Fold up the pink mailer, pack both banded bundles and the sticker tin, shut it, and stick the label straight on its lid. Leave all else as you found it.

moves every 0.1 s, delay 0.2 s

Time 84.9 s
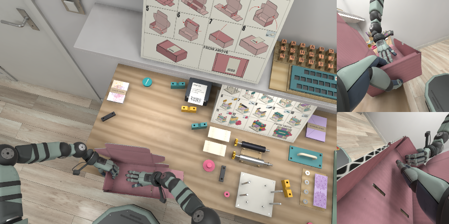C569 R464803279489599504402489518025t547587563i522620581m503630585r485622581e522706239 L423793282512585448401516503017t513478604i516450603m504447603r490444601e352703291

L495510499492498506500r500503500
Ri500499501r500499500 L495510499493498505500
Ri500500501r500500499
Rr500500499 Lr500504499
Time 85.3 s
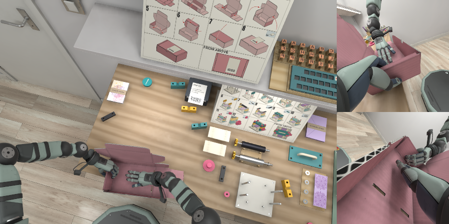C569 R464803279489599504402489518025t547587563i522621582m503630585r485622582e522706239 L423793282507585448400509503013t512475604i514450604m503448603r490445601e354700291

Rr500500501
Rr500500501
Ri500499501
hold
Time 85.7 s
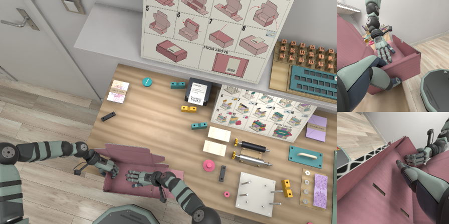C569 R464803279489599504402489518025t547587563i523621581m504630585r485623581e522706239 L423793282506585448400508503013t512475604i514450604m503448603r489446601e354700291

L495509499
Ri500500499 L495507499
Ri500499500r500497503 L495506499
L495504499
Ri500499501r500498502 L495502499e494509499
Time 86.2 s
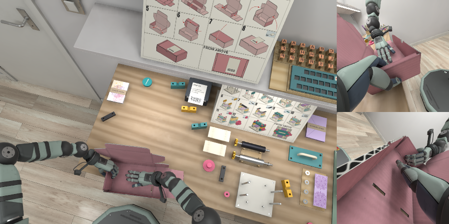C569 R464803279489599503402489518025t547587563i523621581m504630584r485622582e522706239 L423793282506585448400508503013t512474604i514450604m503448603r489445601e354700291

Ri500501500r500500499 L496501500e495507499
L496500500
Ri500499501 L496499500495498501500t507463479i503522490m500512496r501505499
Ri500499501r500499501
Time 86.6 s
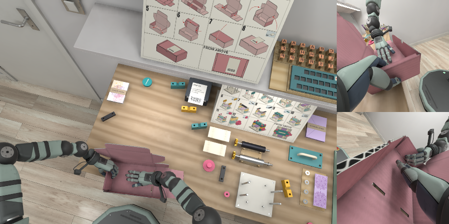C569 R464803279489599503402489518025t547587563i523621581m504630585r485622582e523706239 L422792282505584447400507502013t511473603i514449604m503447604r489445602e353700291

Ri500500499r500500501
Ri500500501 Lt508464480r501506498
hold
hold
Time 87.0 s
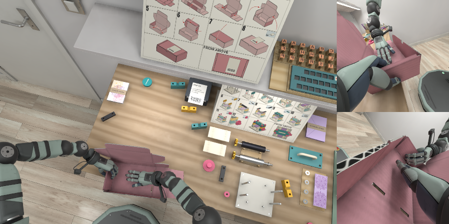C569 R464803279489599503402489518025t547587563i523621580m504630584r485622581e523706239 L422792282504584446400506502012t510473603i517450604m502447605r490445602e353700291

Ri500499500 L496498499
Ri500499500m499469522
Ri500499501 L496497499
Ri500500501 L496496500
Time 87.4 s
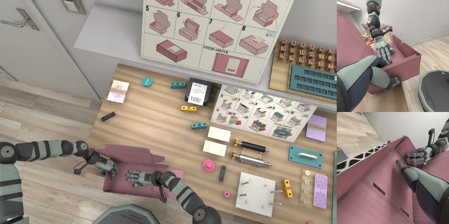C569 R464803279489599503402489518025t547587563i523621581m504630584r485622581e523706239 L422792282504584446400506502011t510473604i517450604m502447605r490445602e353700291

Ri499499501r500499500 Lt509464479m502513494
hold
Ri500500499 L497497499
Ri500499501
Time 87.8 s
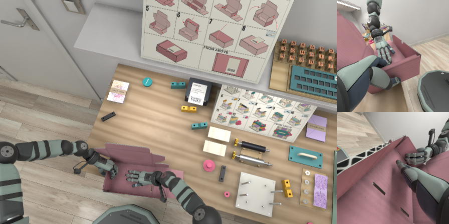C569 R464803279489599503402488518025t547587563i522621581m504630584r485622582e523706239 L422792282504583445400506502011t510472604i517450604m503447605r490445602e353700291

hold
Ri500499501
Ri500499502 Lt510464480
Rr500500501 L497496499
Rm498469522 L497495499
Ri500499500 L497494499
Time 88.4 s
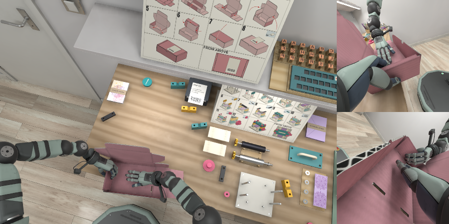C569 R464803279489599503402488518025t547587563i522621581m504630584r485622581e523706239 L422792282504583445400506502011t511473604i517450604m504447605r490445602e353700291

Ri500498501 L497493500
Ri500499501
Ri500498502m498469522
hold
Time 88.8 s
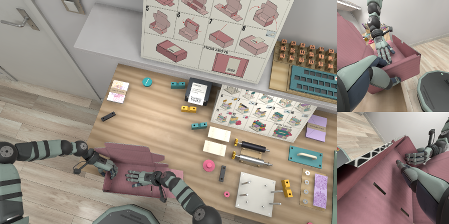C569 R464803279488599503402488517025t547587563i523621580m504630584r485622582e523706239 L422791281504583444400506501011t511472604i517450605m504447605r490445602e352700291

Ri500498502
Ri500498503 Lt510464479i500522489m500513493
Ri500499502
Ri500498503m497469522 L499495500499499499500
L499496500500502496500
L499498500502505492500
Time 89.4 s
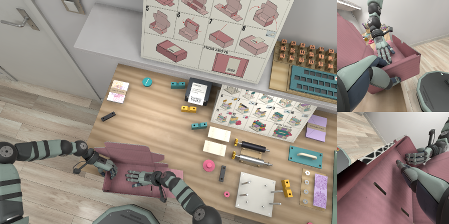C569 R464803279488599503402488517026t547587563i523621581m504630584r485622582e523706239 L422791281504583444400506501011t511472604i516450605m504448605r490445602e352700291

Ri500499502 L499498500503503492500
L499498501503498493500
Ri500499501 L499497501503496492500
L499497501503496492500
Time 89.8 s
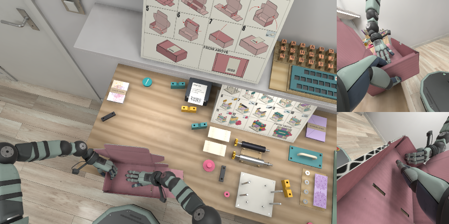C569 R464803279489599503402488517025t547587563i523621582m504630585r485622582e523706239 L422792281510584447401515506011t513472604i516450605m504448604r490447601e351702291

Rr500499500 L499497501501496495500
hold
hold
L501499501498500501500t504480492i500512495m500506497r500502500
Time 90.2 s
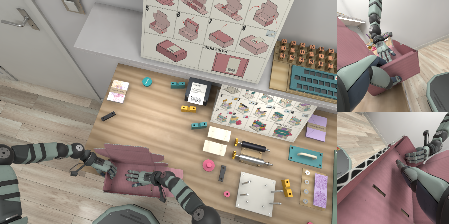C569 R464803279489599503402488517024t546587563i522620583m504629585r485621582e523706239 L422792281517585450402521503011t514472604i516449605m504448604r490447601e348703290

Ri500500499 L501500501496501503500t501500500i500500501m500501500r500501500
Ri500500499r500500501 L502502501495501505500t500501500i500499500m500499500r500499500
Ri500500499m498471521 L503505500494502506500
Ri501500498 L502508500494502506500t500499499i500500499m500499499r500499500
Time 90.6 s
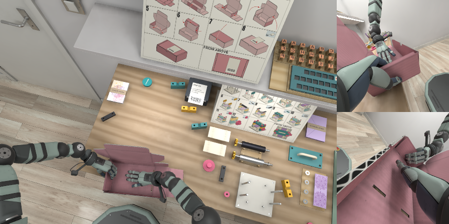C569 R464803279489599503402488518024t547587563i522620583m503629585r485621582e522706239 L422792281513584447402518505016t513476605i516448606m504447605r490446602e351703291

Ri501500498 L501510500495502505500i500499499r500499500
Ri501501497r500500499 L501512500
Ri501501496 L500514499496501503500t499497500i501500500m499498501r499499500
Ri501502495 L499514499t499488497i501505499m499501500r499500500
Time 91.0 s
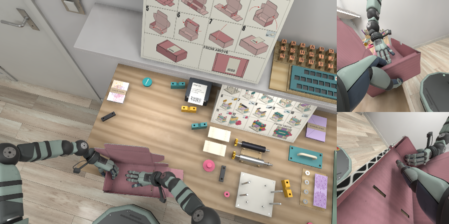C569 R464803279489599504402489518024t547587563i522620583m503629585r485621582e522706239 L423793282507583445401513507019t514478604i516447604m504446604r490444602e354703292

Ri501502495 L499514499t501477493i501511497m499504499r500502500
Ri501501499r500500501 Lt502467486i500516494m500508497r500504499
Ri500499502 Lt502470488i500513495
Ri499497505m500471521 L499513498t501474490i499508497m500502499
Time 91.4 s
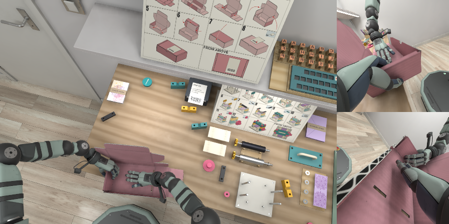C569 R464803278489599504402489518026t547587563i523622578m502629585r485622581e522706239 L423793282507585447401513508014t515477604i518451604m503449603r490446602e355703292

Ri499498503 Lt500479493i499504499m500499501r500501500
Lt499485495i499501499m500497501r500500501
Lt499489497i500499500m500496502r500499501
Ri500499501m501471521 Lt498492498i500498500
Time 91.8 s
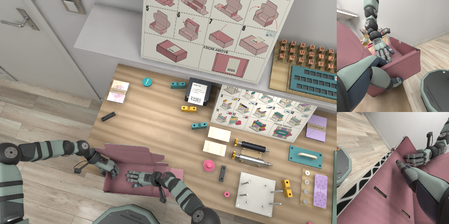C569 R464803279489599504402489518025t547587563i522620581m502629585r485622582e522706239 L423793282506585448401512509013t515476604i517452604m503450603r490448601e355702292

Lr500501500
hold
Ri500500501 Li500501500m500499500
Lt499481494i500506498m500502499r500502500
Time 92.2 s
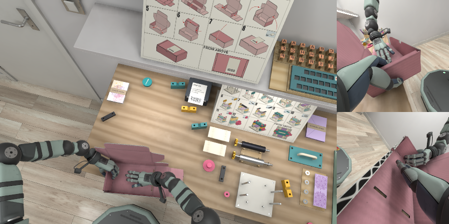C569 R464803279489599504402489518025t547587563i523620581m503629585r485622582e522706239 L423793282506585447401512508017t515477605i517449604m503447604r490448602e355703292

Rr501499500 L498513498493500504500t501469486i500513495m500506497r500503499
Ri500500499m501472521 L497513498493499506500t503461479i499518492m500509496r500505498
Ri500500501 L497512498493499506500
Rr500501500 L497512499493499505500t504462479i500517492m501506498r500504499
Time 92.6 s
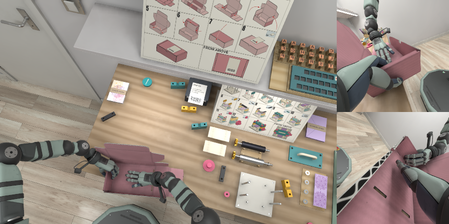C569 R464803279489599504402489518025t547587563i523621581m503629585r486621582e522706239 L423793282504585447401510508011t515475604i517452603m503450603r490448601e356702292

Rr500499501 L497511499493499505500m501506498
Rr499500501 Lt504463479
Rm501471522
hold
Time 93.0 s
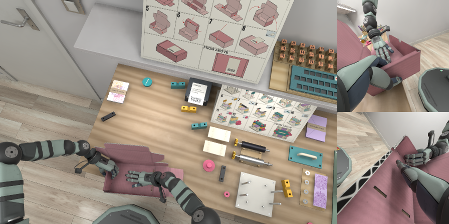C569 R464803279489599504402489518025t547587563i523621581m503630584r486622582e522706239 L423793282502585447401507508010t514474604i518452603m504451603r490450601e357701292

hold
Ri499499500r500499501 L496510498
Rr500498501 L496508498
Ri499499501m501470522 L496507498
Rr500499500 L497506498
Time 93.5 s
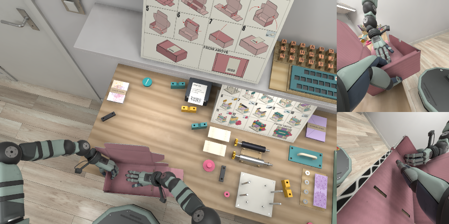C569 R464803279489599504402489518025t547587563i522621581m504630584r485622582e522706239 L423793282501585447401506508009t514473604i518452604m504451603r490449601e357700292

Ri500500501r500499501 L497504498
Ri500499502r500501500 L497503498
Rm500469522 L497503499
Rr500499501
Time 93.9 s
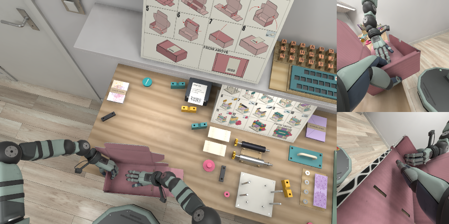C569 R464803279489599503402489518026t547587563i522621581m505630584r485622581e522706239 L422793282500585447400505508009t514473604i518452604m504451603r489450601e356700292

Ri499497503r500499501
Ri499496503
Ri499497503
Ri500500499m499470521
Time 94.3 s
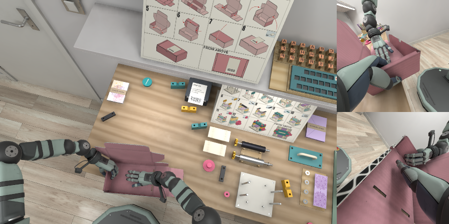C569 R464803279489599503402489518025t547587563i522620582m504629585r485622582e522706239 L422793282500585447400505508009t514473604i518452604m504450603r489449601e357700292

Ri500500499
L497502499
hold
Ri501501499 L497501499
Ri501502499 L497500499t505465480r501504499
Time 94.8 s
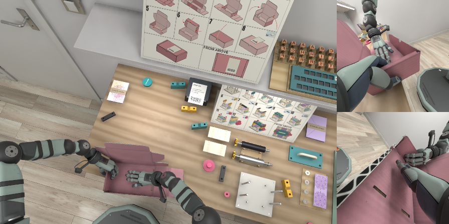C569 R464803279489599503402489518025t547587563i522620581m504630585r485622582e522706239 L422793282500584446400505508009t513472603i518452604m504450603r489449601e357700292

Ri500500501 L498499499
L498498499
hold
hold
hold
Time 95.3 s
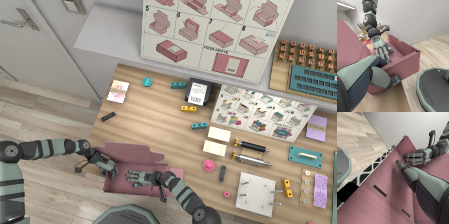C569 R464803279489599503402488518025t547587563i522621581m504630584r485622581e523706239 L422793282499584445400504508008t513472603i518452604m504450603r490450602e357700292

Rr500499501
Rm499469522 L498498499
L498497499
L498496499
Rm498469522 L499496499497499500500
Ri500499502 Lt508464479i498521490m500510496r500505498
Rr499499501
hold
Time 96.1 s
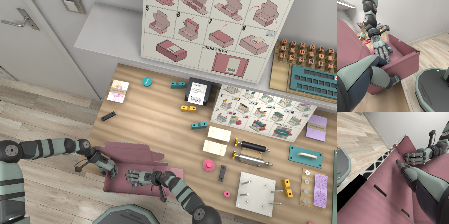C569 R464803279489599503402488518025t547587563i522621581m504630584r485622582e523706239 L422792282499583445400504508007t512471603i518452604m504450603r490450602e357699292

Ri500499501
Ri500499501
Ri500499501 L499497499t508466481i499518491m501507497r500503499
L498499499497499498500t507469484i499516492m501506497r500502500
Ri500499501 L498502499497499497500t507472486i499514493m501505497
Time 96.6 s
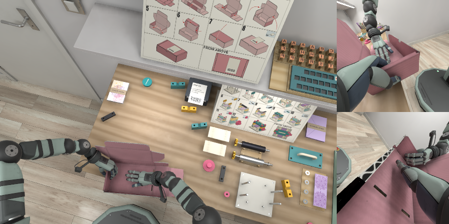C569 R464803279488599503402488518025t547587563i522620582m504630585r485621582e523706239 L422792282499583444400504508005t513471604i517453604m503452603r489452601e357699292

Ri501500500 L498504500496498496500t507474488i501513494m500505498
Ri501500499m499470521r501500500 L497506500496498496500t508475489i503512495m500504499
Ri501500499 L496509500496498497500t507475489m500503499
Ri501500499 L496511500495497497500t506476490i501511496
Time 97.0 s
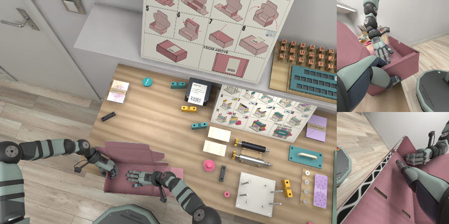C569 R464803279489599504402489518025t547587563i522620582m503629585r484621582e523706239 L422792281502583445401509508006t513472604i516453604m504453603r489452601e356701292

Ri501500498 L495513500493496497500t502476490i499510496m500502499
Ri502500498 L495515499493496497500t501476490i499509496
Ri502500498m501471521
Ri503501497 Lt501477490m500501499
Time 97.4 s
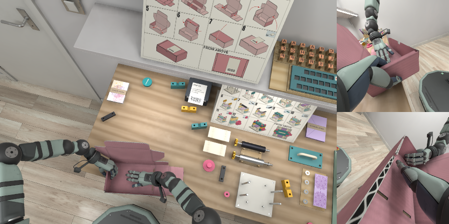C569 R464803279489599504402489518024t547587563i521620582m502629585r485622582e522706239 L423793282506584446401513509006t514473604i517454604m504453603r489453601e355703292

Ri503501496
Ri503502495m502471521
Ri502502495 L494515499491496500500t501477491
Ri500501499 L494515499490496500500
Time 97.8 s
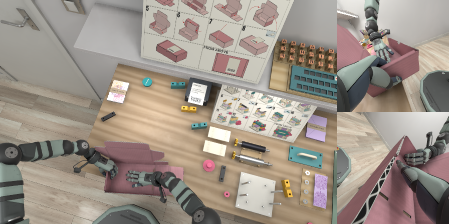C569 R464803279489599504402489518025t547587563i524621580m502629585r485622582e522706239 L423793282506584446401513509006t514473604i518454604m504453603r489453601e355703292

Ri498499502 L494515499489496500500
Ri498497505m503471521 L494516499487496500500m500501500
Ri499498503 L494516499487496501500
hold
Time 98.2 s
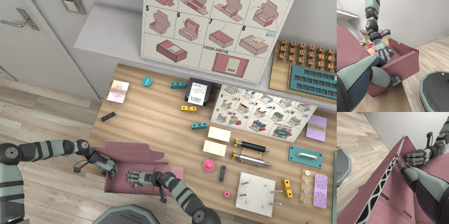C569 R464803279489599504402489519025t547587563i523621580m502629585r485622582e522706239 L423793282507583445401514509007t514473604i517454604m504453603r489453601e355703292

L494517500488496501500
Ri500499501m504471521
hold
L494516500t502473488i499511495m500502499r500501500
Ri499499502m505472521 L495513501489495502500t504463479i499517491m500506497r501503499
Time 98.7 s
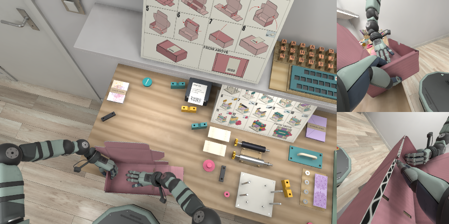C569 R464803279489599504402489519025t547587563i523620581m502629585r485622582e522706239 L423793282506583444401513509007t514473604i517454604m504453603r489453601e355703292

L495510502490494503500t505462478i499518491
Ri499499501 L496506502491494504500t505461477i500519490m500507497r501503499
Ri499500501 L496503502492495504500t505461477i499519490r500503499
L497501501494496503500
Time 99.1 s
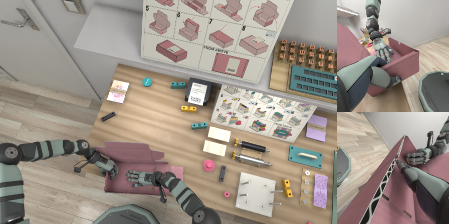C569 R464803279489599504402489519025t547587563i523620582m503630584r486622582e522706239 L423792282504583445401510506005t513472604i517454604m503454603r490454601e355702292

L497498501
Ri499500500 L497497502495497500500r501504498
Rm503471522r499500501 L497496502
Lt507462477i499521490m501509496
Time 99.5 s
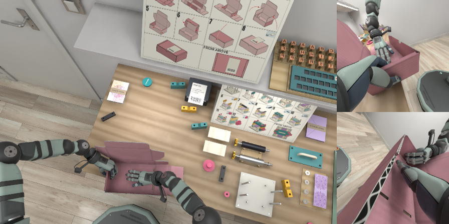C569 R464803279489599503402488519026t547587563i522621581m504630584r486622581e523706239 L422792282502583444400506505004t512470604i517455604m503454603r490454601e355700292

Rm503470522 L498497501
Rr499500500
Ri500499501
Rm502470522r499499501
Rm502469522r500499501 Li499521488m502509495r500503499
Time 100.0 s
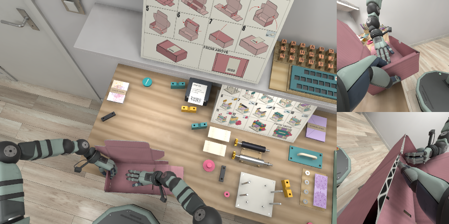C569 R464803279489599504402488519026t547587563i522621580m504630584r485622581e523706239 L422792282503582443400506504003t512470604i517455605m502454604r490454601e355700292

Ri500498502r501500500 Lt507463478i499520488
Rr500500499 L498500501t507465481i499519490m502508496r500502499
Ri500498502r500499500 L498502501497498500500t506467483i499517491m501507496
L498504501t506468484
L498506501496499500500t506469484i499516492m500506497
L498508501t506469485i499515493r500501500
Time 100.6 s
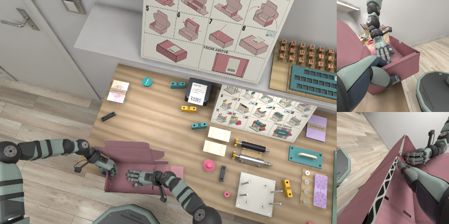C569 R464803279489599504402488519025t547587563i522620581m504629585r485621582e523706239 L422792282503582443400506504004t512471604i517455605m504454604r490454601e355701292

L498510501495499501500t506470485
Rm503471521 L498512501m501505497
L498513501t503470486i496513494m501504498r500502499
L497513500
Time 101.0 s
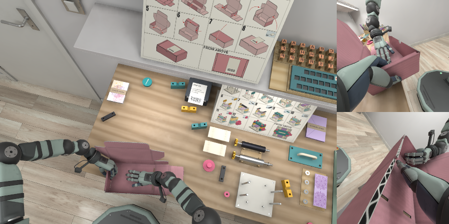C569 R464803279489599504402489519024t547587563i522620582m503629585r485621582e523706239 L423793282503583445400507505004t514471605i522456605m503455604r490454601e356701292

hold
Ri501499501
Rm503471521
L497513499491498502500
Rm503472521 L497513499490498502500t501470486i494511495
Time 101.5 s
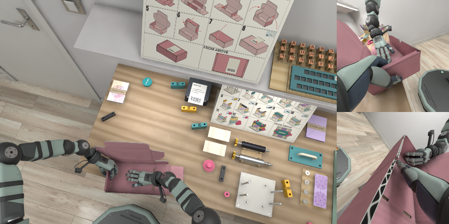C569 R464803279489599504403489519024t547587563i522620582m503629585r485621582e523706239 L423793282503584446400507505004t515472605i523456605m504455603r490455601e356701292

L497514500489499502500r500501500
L497515500489499502500i495511494
L497516500489498502500i497512494
hold
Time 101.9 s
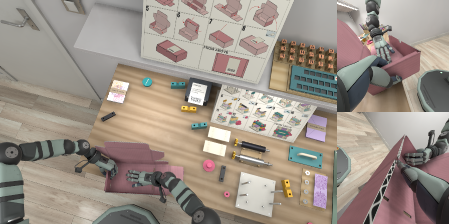C569 R464803279489599504403489519025t547587563i522620582m503629585r485621582e523706239 L423793282502583445400506505004t515472605i519455605m504455603r490455601e357701292

hold
Rm504471521 L497515501488498501500
L497515501487498501500
L497515501487498502500
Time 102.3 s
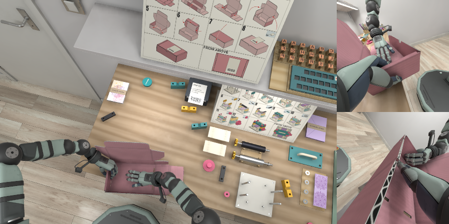C569 R464803279490599504403489519025t547587563i522620582m503629585r485621582e522706239 L423793282502583444400506505004t514472605i518456604m504455603r490455601e357702292

Rm505471521 L497515501487498502500
hold
L497515501
hold
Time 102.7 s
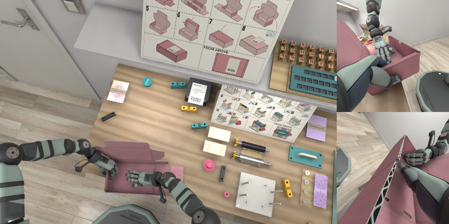C569 R464803279490599504403489519025t547587563i523620582m503629585r485621582e522706239 L423793282502582443400507506004t514472605i518455604m504455603r490455601e357702292

hold
R505511497 L497511501490497502500
R505510497 L497508501493497502500
Rm505470521 L497505501495497501500
R505509496497500494500 L497502501497498500500e491506498
R504509493497503494500 L497501503497500500500e497507500
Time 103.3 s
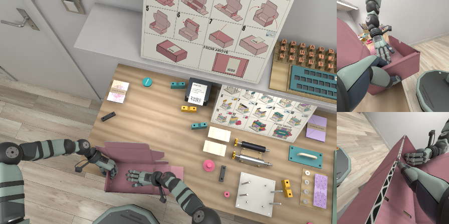C569 R464803279489599504403489519025t547587563i523620582m504629585r485621582e523706239 L423793282502583444400505505004t514471605i518455605m504455604r490454601e356700292

R503509491497505494500i499500501 L498501505496503500500
R503509489497506494500i499500501 L498501506496505500500t502472487i498515493m500506497r500503499
R502510489497506494500i499500500 L498501507497506500500
R501510489497506494500i500501499 L498501507497506500500
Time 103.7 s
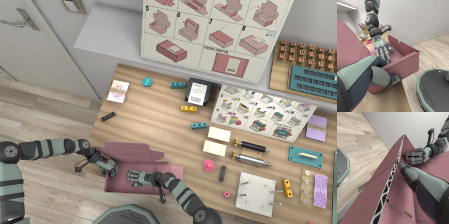C569 R464803278489599504404489524024t546587563i523620582m504629586r485621582e524706238 L422792283500583445401505509004t514470605i518453605m504453604r490453602e357701292

R501510488497506494500i500497503m504472520 L498501507497506501500
R502510487497507494500i500501498 L498501507498506501500
R502510488497506495500 L499501507498506501500t502474487i498517492r501504498
Ri500501499
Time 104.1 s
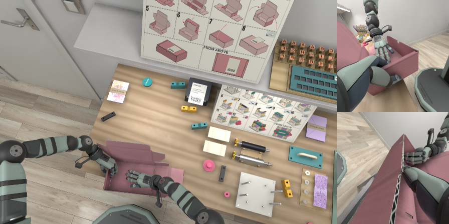C569 R463803277490599505406489534024t547587563i522619583m503628586r485621582e526706236 L422792285495583444402506518004t514469605i518453605m504453604r489454602e361701293

Ri500501499
R504510493
L498501502497501501500
Rm505473520
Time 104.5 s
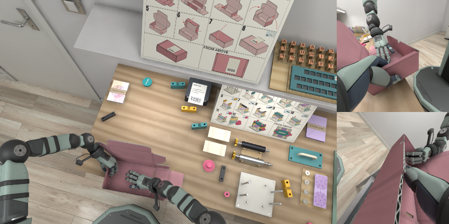C569 R462803275490599505408489538025t547587563i522621581m503629586r485621582e526706235 L422793286493583445403506521004t515470605i522454605m504453604r490454601e362701293

hold
L498501502498500500500t500479492i495514494m500505498r500502499
L497500500501498497500t500493498i498504499m500502500r500501500
L496499498505495494500t500501500i501500500m500499500r500499500
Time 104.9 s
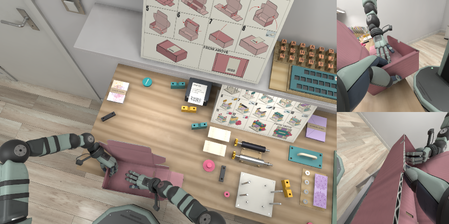C569 R462803275490599505408489538025t547587563i522621581m503629585r485621582e526706235 L422793286493583445403506522004t515470605i522454605m504454604r490454601e362701293

Rm505472521 L495498496507494492500i501499500
L494497494508494490500i501499499m500499499r500499500
L494497493509494490500t500501499i500500499
R504508493m505471521 L495498493510494491500t500503499i501498499m500498499r500498499
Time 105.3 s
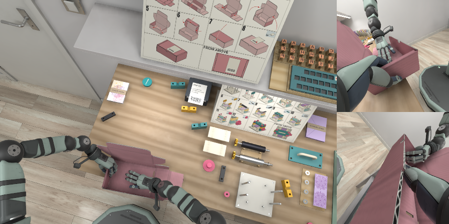C569 R462803275490599505408489538025t547587563i522621581m504629585r485621581e527706235 L421792285504588453402513517008t515472605i522451606m504451605r489452602e354699291

R504503493 L496498495512497494500t499506500i500494500m500494500r500494499
R504498493 L498498497513499497500t499509500i498490499m500489500r501493499
R504494494m503473519 L499497498514500498500t499510501i496487499m500485500r501490499
R504492495497500495500m502475516 L500497498515500498500t499511500i496488499m500486500r501485499
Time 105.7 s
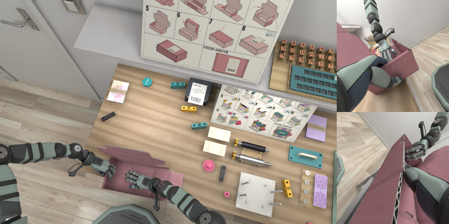C569 R462802275491599505408489538024t547587563i522621581m505626589r485621582e527705235 L420792284517593467403522514016t514475604i523446605m504446605r489447602e347697289

R504491495m501477513 L500498498515500499500t499511500i497489500m500489500r501485499
R506490497498499497500m501482510 L501496498514500499500t499511500i498492501m500492501r500487500
R518494498499496499500m500490505 L501486499510500499500i499495501m500496501r499495501e492491494
R532498499500494501500m500497502 L501475500506500499500t500504500m500499500e490485491
